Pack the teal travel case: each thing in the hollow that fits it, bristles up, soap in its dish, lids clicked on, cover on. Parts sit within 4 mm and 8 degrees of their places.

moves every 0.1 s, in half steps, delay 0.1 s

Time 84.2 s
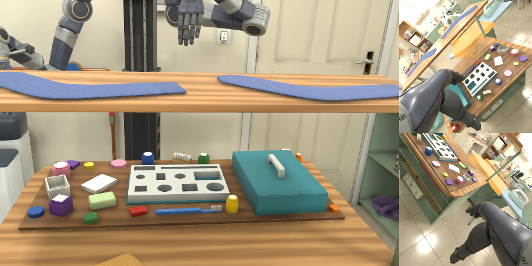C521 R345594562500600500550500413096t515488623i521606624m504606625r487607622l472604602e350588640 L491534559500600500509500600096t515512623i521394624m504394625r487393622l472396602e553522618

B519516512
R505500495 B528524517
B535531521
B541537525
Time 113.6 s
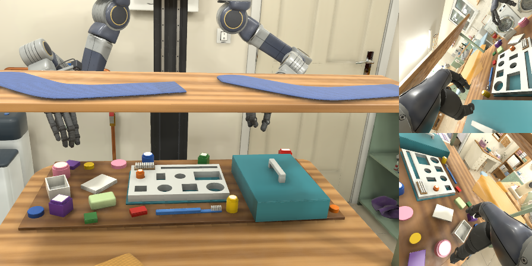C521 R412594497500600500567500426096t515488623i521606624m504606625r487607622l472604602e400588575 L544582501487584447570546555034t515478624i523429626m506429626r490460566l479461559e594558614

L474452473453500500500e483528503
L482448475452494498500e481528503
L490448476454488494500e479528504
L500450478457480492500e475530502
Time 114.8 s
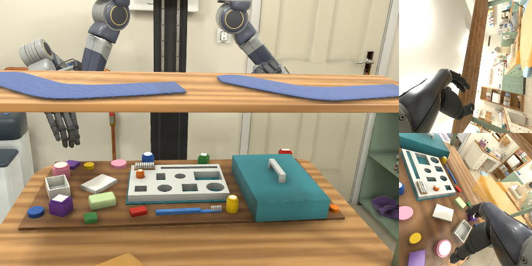C521 R412594497500600500567500426096t515488623i521606624m504606625r487607622l472604602e400588575 L555559489546527416561560552034t515478624i523429626m506429626r490460566l479461559e578577616

L535528522522460481500e469526492
L525534529531466483500e468526488
L514546533541472485500e468524486
L508564538550480491500e474518485
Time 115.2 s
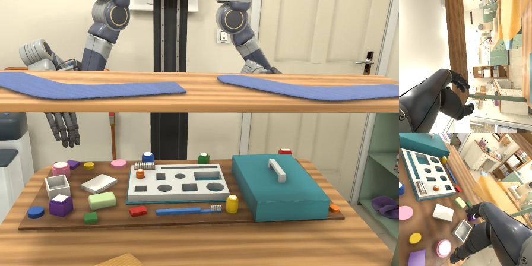C521 R412594497500600500567500426096t515488623i521606624m504606625r487607622l472604602e400588575 L561566495568534435551542575034t515478624i523429626m506429626r490460566l479461559e572581616

L511580532552492503500e496504489
L520584524546498516500e519490495
L527578517539500523500
L525566517534500528500
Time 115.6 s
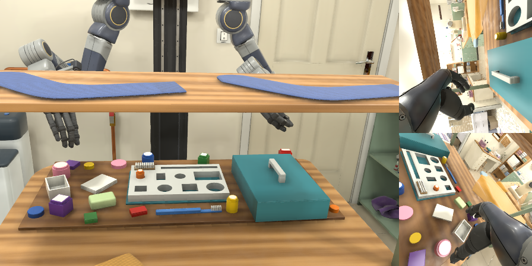C521 R412594497500600500567500426096t515488623i521606624m504606625r487607622l472604602e401588575 L565584501569557455545514588034t515478624i523429626m506429626r490460566l479461559e571582614

L521556520529498530500
L517546521528498527500
L514536523526500527500
L510528522523500528500
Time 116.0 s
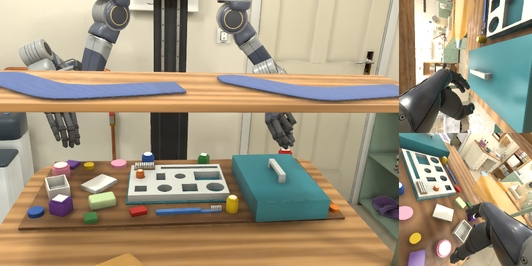C521 R412594497500600500567500426096t515488623i521606624m504606625r487607622l472604602e400588575 L569597506555578471543503590034t515478624i523429626m506429626r490460566l479461559e578577613

L508520522521500528500
L502512521519500528500e527472495
L501506518518500525500e527472495
L499500516514500525500e521476494
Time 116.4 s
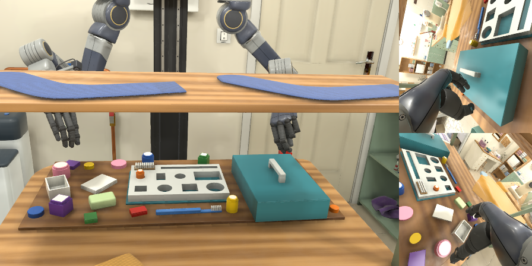C521 R412594497500600500567500426096t515488623i521606624m504606625r487607622l472604602e401588575 L569602511537592485543497590034t515478624i523429626m506429626r490460566l479461559e584571613

L495494515512502524500e519478495
L496488513510502522500e519478495
L494486511511502520500e517480495
L494486511509502520500e513482494
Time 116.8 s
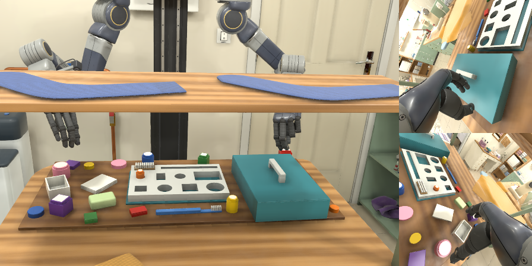C521 R412594497500600500567500426096t515488623i521606624m504606625r487607622l472604602e400588575 L568600514520598493545497589034t515478624i523429626m506429626r490460566l479461559e588566613

L494484509507502517500e513484496
L497484508505500515500e511486498
L495484507504502513500e509486497
L495484505502502511500e509488497
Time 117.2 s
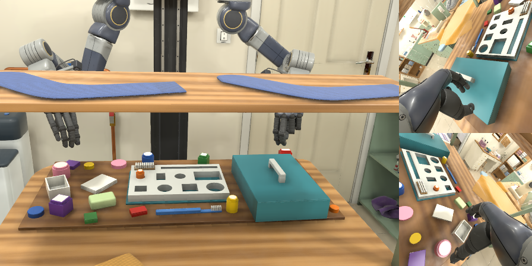C521 R412594497500600500567500426096t515488623i521606624m504606625r487607622l472604602e400588575 L567597515507600498546498589034t515478624i523429626m506429626r490460566l479461559e591563612

L495486503502500511500e507492497
L495490503503500509500e505494497
L497492504501502504500
hold
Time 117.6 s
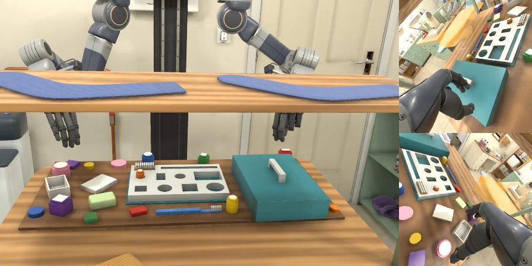C521 R412594497500600500567500426096t515488623i521606624m504606625r487607622l472604602e401588575 L566595516501600500547500588034t515478624i523429626m506429626r490460566l479461559e592561612

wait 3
L498498502
L497496504
hold
hold
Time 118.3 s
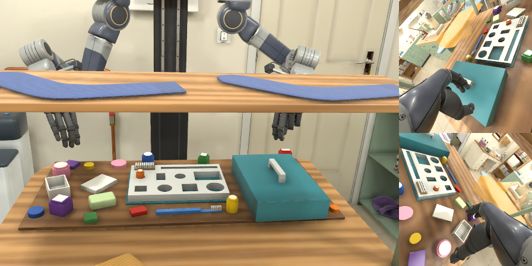C521 R412594497500600500567500426096t515488623i521606624m504606625r487607622l472604602e401588575 L565594516500600500548500588034t515478624i523429626m506429626r490460566l479461559e593560612

hold
L505500519500490502500t500506500i500494500m500494500e484520520
L513500539500478502500e468538541
L521498554500470500500e463536559
L523498563500466500500
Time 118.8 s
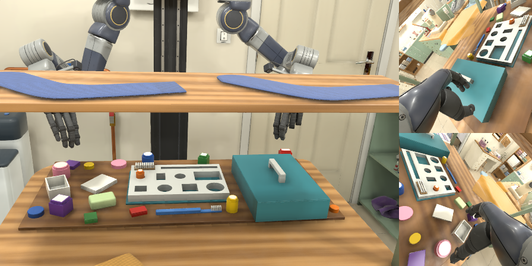C521 R412594497500600500567500426096t515488623i521606624m504606625r487607622l472604602e401588575 L567594520500600500541500591042t515482624i523425626m506425626r490460566l479461559e589564617

L525500567500466500500
L525504567500466500500
L525516565502464500500
L523530563502466500500
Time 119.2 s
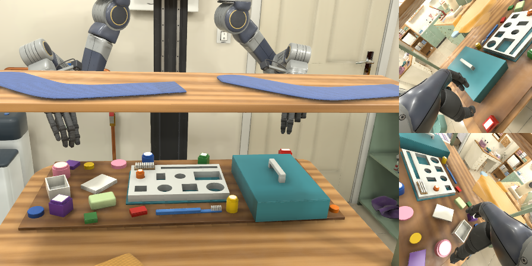C521 R412594497500600500567500426096t515488623i521606624m504606625r487607622l472604602e400588575 L572595534500600499515501599046t515484624i523423626m506423626r490460566l479461559e579570633

L517552552500474500500
L512572537500482500500
L507570519502490498500
L503556509
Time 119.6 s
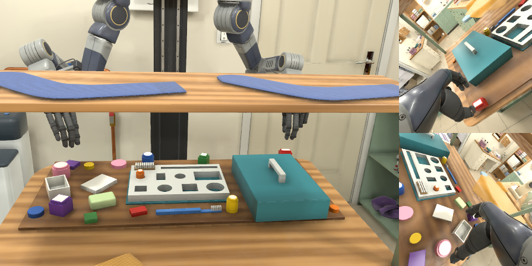C521 R412594497500600500567500426096t515488623i521606624m504606625r487607622l472604602e400588575 L577606545499600499494501600046t515484624i523423626m506423626r490460566l479461559e563575645

L500532502500500500500
hold
hold
hold
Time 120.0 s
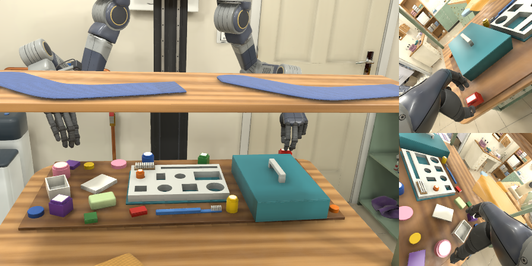C521 R412594497500600500567500426096t515488623i521606624m504606625r487607622l472604602e400588575 L577614546500600500493500600046t515484624i523423626m506423626r490460566l479461559e559576646

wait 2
L502498502
hold
L502500502
hold
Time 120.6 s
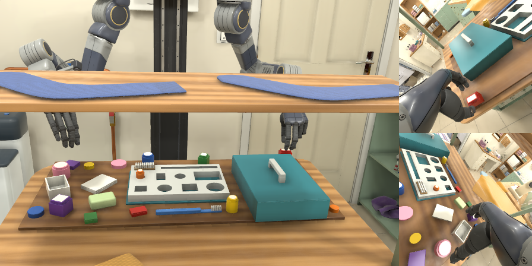C521 R412594497500600500567500426096t515488623i521606624m504606625r487607622l472604602e400588575 L577614546500600500493500600046t515484624i523423626m506423626r490460566l479461559e560576646

hold
hold
Le474522487
Le448542473
Le440546463
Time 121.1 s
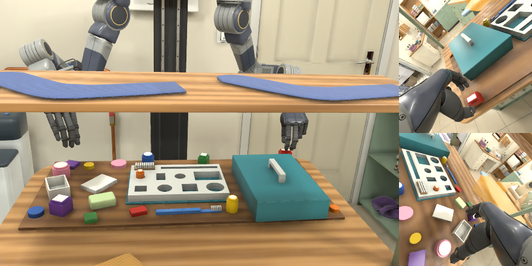C521 R412594497500600500567500426096t515488623i521606624m504606625r487607622l472604602e400588575 L577614546499600500493500600046t515484624i523423626m506423626r490460566l479461559e554581643

Le440542459
Le441538455
Le442534451
Le444528448
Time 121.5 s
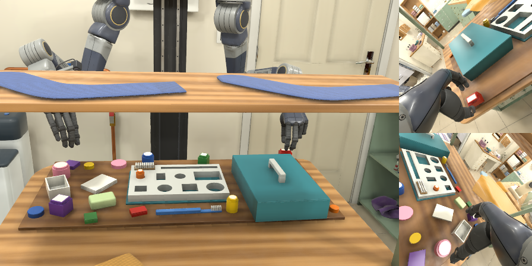C521 R412594497500600500567500426096t515488623i521606624m504606625r487607622l472604602e400588575 L577614546500600499493500600046t515484624i523423626m506423626r490460566l479461559e544587636

Le448524448
Le463516457
hold
hold
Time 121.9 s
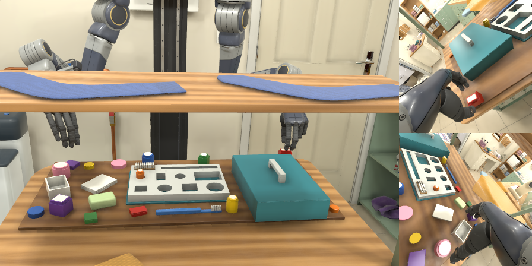C521 R412594497500600500567500426096t515488623i521606624m504606625r487607622l472604602e401588575 L577614546500600500493500600046t515484624i523423626m506423626r490460566l479461559e533592626

hold
L500526502t500492500i500508500m500508500
L497550504t500487500i500512500m500513500
L499540504i500513500m500513500
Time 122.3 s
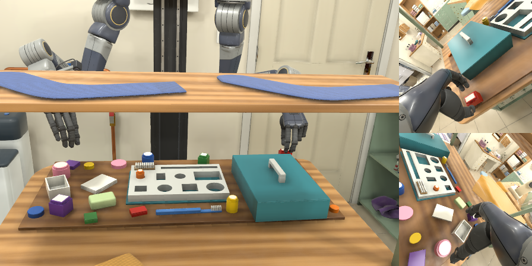C521 R412594497500600500567500426096t515488623i521606624m504606625r487607622l472604602e401588575 L577618546500600500493500600039t515480624i523427626m506427626r490460566l479461559e533592627

L500516502t500490500i500506500m500506500
Lt500497500i500505500m500504500
Lt500495498i500504498m500504498
Lt502483494i499510496m500510495r500500498l500499498
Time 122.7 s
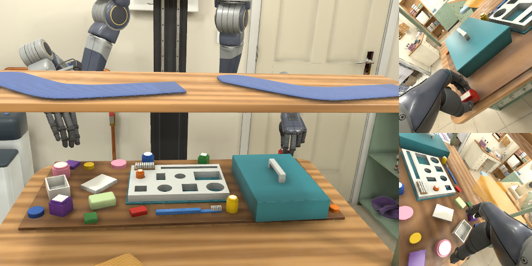C521 R412594497500600500567500426096t515488623i521606624m504606625r487607622l472604602e401588575 L577621546500600500493500600021t515472625i524435626m506436626r490460566l479461559e534591631

Lt503473489i498514495m500514493r500500497l501500497
L500498502t503475491i498511497m499512495
L500492502t503474490i498513496m499513495r500500497l501500498
L500476502t503475491r500500497l500500498
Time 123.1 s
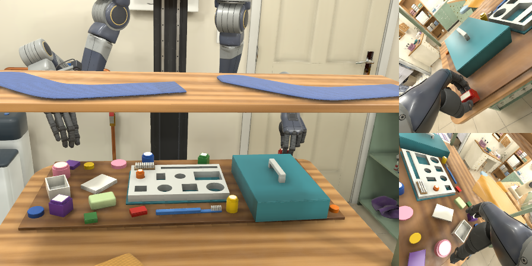C521 R412594497500600500567500426096t515488623i521606624m504606625r487607622l472604602e401588575 L577621546500600500493500600018t515470624i523437625m506437625r490460563l479461557e534591631

L496460499500502500500t502477492i498513496m500512495l500500498
L481446491500508500500t502479492i498512496m500511495r500500497l500500498
L462442483500516500500t502480494i499510497m499510496l500499498
L440450473500526500500t502482494r500499497l500499498
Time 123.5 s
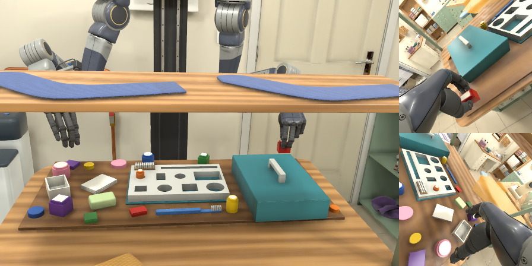C521 R412594497500600500567500426096t515488623i521606624m504606625r487607622l472604602e401588575 L573610544500600500499500600018t515471624i523437625m507437625r490460559l479460554e532593622

L423460464500534500500i499509497m499509496l500499498
L416474461500536500500t502483495m500508497l500499498
L414486460500536500500i499508498r499499499
L416492461502538500500t501484496r499499499l500499499
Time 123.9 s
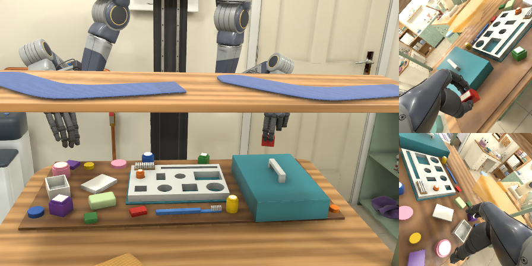C521 R412594497500600500567500426096t515488623i521606624m504606625r487607622l472604602e401588575 L555604535500600500526500597019t515471624i524437625m506437625r490459557l478459552e526595609

L416496461500538500500
L416498461500536500500r500499499e465494457
L418498461500536500500t501485496
L418498461500538502500i498507498m499507497r500498499
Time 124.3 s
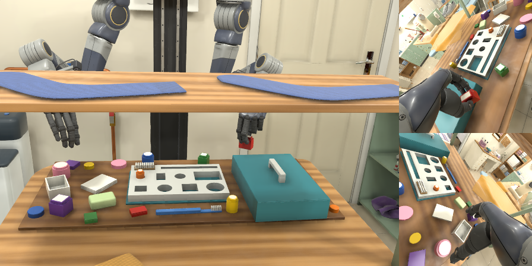C521 R412594497500600500567500426096t515488623i521606624m504606625r487607622l472604602e401588575 L539604527500600500549499587019t515471624i524437625m506437625r490458556l478458551e519594601

L418500459500538502500t502486496
L416500459500536502500
L418498461498536500500
L418498461498538500500e467480458
